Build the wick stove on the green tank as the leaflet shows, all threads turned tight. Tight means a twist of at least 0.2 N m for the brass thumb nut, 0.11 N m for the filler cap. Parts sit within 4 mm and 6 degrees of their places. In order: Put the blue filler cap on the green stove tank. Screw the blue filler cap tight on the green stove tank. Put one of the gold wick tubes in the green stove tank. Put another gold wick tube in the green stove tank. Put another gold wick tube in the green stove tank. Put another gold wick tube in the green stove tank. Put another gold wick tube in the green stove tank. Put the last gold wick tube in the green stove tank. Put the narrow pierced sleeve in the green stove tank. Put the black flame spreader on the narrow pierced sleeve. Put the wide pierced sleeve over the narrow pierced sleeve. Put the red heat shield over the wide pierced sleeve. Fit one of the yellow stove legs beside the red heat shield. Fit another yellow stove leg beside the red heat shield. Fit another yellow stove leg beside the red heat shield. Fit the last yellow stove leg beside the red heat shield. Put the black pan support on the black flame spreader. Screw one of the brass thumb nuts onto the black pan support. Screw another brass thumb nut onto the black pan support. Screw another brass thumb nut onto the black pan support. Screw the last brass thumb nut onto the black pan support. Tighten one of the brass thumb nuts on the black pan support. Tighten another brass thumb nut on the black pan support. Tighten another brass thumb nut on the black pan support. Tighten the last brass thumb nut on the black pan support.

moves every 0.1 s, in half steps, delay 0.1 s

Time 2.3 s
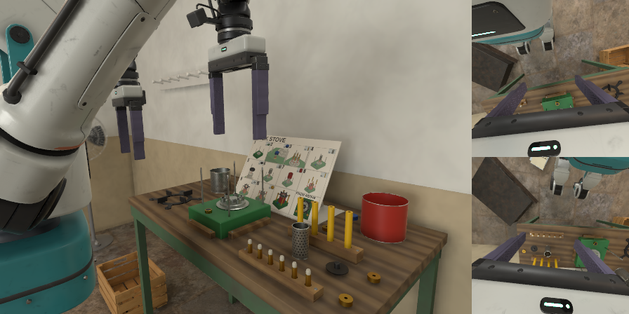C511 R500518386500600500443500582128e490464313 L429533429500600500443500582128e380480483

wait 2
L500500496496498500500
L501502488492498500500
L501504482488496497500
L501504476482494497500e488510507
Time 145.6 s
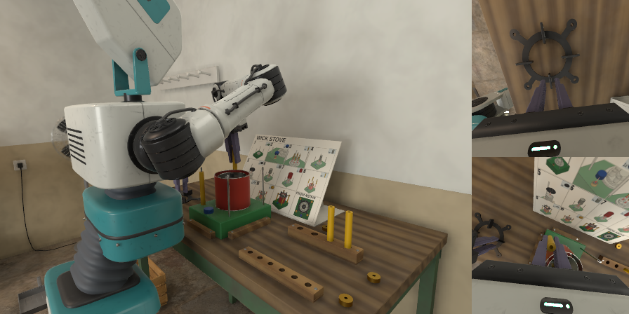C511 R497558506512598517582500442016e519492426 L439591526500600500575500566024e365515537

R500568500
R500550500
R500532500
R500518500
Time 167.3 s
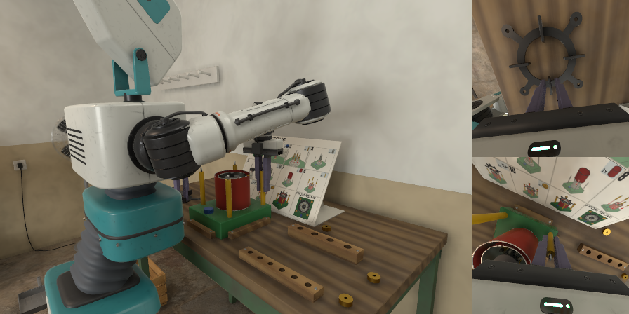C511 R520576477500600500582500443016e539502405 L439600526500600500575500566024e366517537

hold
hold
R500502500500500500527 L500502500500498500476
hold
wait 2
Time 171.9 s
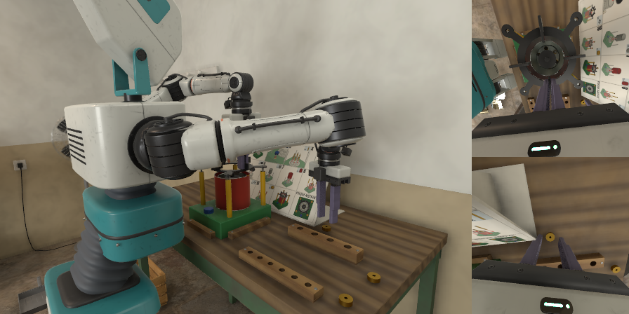C511 R567592452500600500542500409043e548512381 L503553468500600500577500564006e443486513

hold
hold
hold
R498520500 L500504500
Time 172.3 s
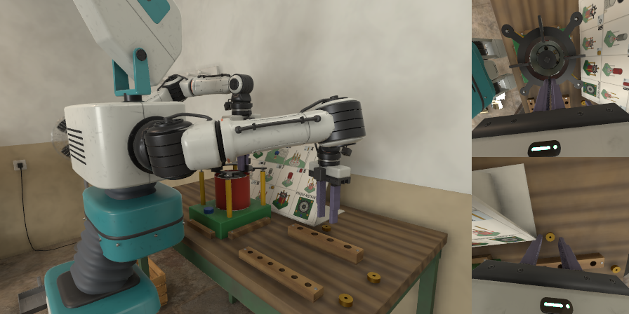C511 R567592452500600500542500409043e548512381 L503554468500600500577500564006e443486513

R498538498 L500510500
R500542498 L498512500e500500500
R500534500 L498508500e500496498
R500520500 Le498498500
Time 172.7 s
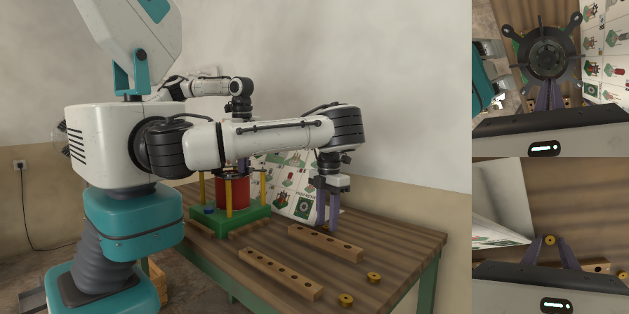C511 R567600452500600500542500409043e548515381 L503556468500600500577500564006e444487513

R500506500
hold
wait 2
R500500500500500500460 L500504500502500500537
R500500500500500500460
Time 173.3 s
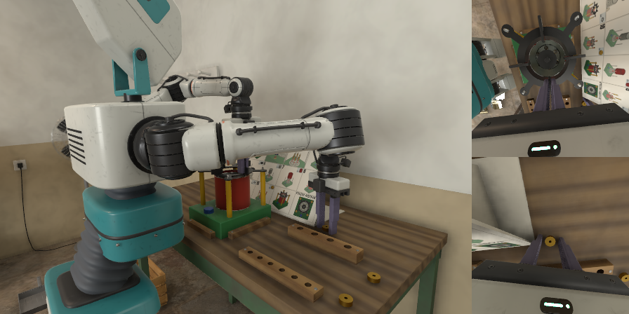C511 R567601452500600500542500409043e548516382 L503556468500600500577500564006e443486513

R500500500500500500460
R500500500500500500460
hold
hold
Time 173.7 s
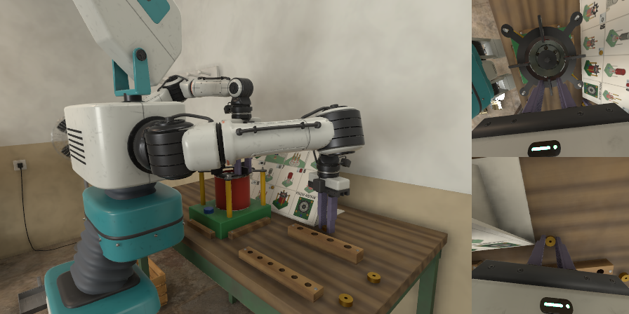C511 R567601452500600500542500409026e548516382 L503557468500600500577500564043e443487513

R500496500 L500496502
R500478500 L498476502500502500500
R500454500 L494458508
R500426500 L470460533504508504500
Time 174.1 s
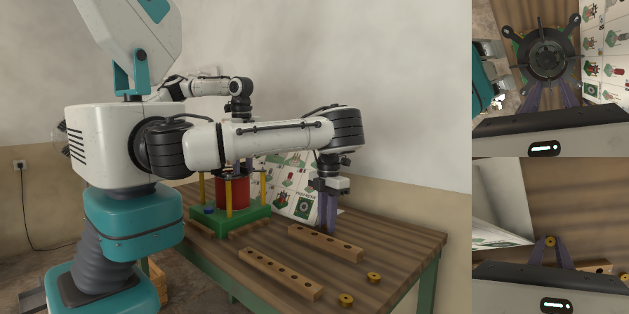C511 R567599452500600500542500409026e548515381 L503555468500600501577500564043e443486513

R500404500 L447474560508516506500e455486530
R498394502 L434488579510520508500e442490539
R498392502 L428496587512520509500e438498543
R494392502 L428498589514520509500e434502543
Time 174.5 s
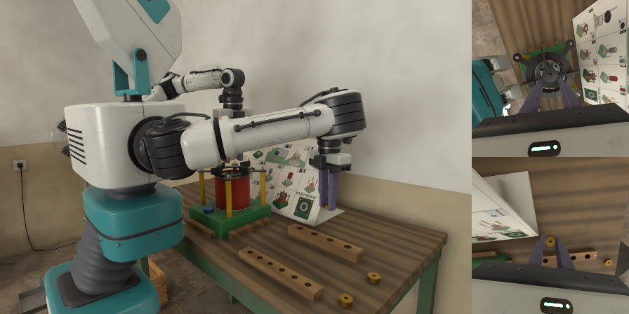C511 R567580452500600500542500409026e547507380 L493549480497600506583500555043e434483519

R484396503 L430500589514522509500e432506539
R461406510 L440506593514522509500e436510535
R439422517 L455510602514522507500e442516531
R417446522 L479516607514524507500e459520524
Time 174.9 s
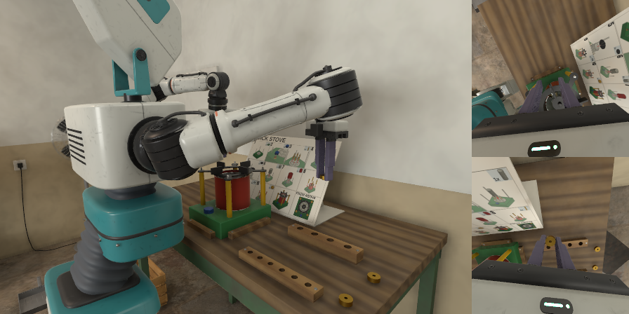C511 R563557453500600500542500409026e545498381 L479549500493598516591500541043e419485528

R405470526 L501524608516524507500e477522517
R399486525e487474519 L517528607516522505500e491522514
R397494527 L527530605516522503500e500520510
R395496527 L533532606516522503500
